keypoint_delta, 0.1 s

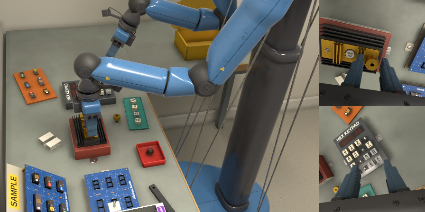R -124 746 1216, -44 89 -9, 12 16 98, 47. L -149 797 878, 0 100 0, 32 0 -95, 33. Base. Camera 895, 5 62 78, 100 -8 0

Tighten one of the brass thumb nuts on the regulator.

R500500500 L500500500522501515477501485 B500500500
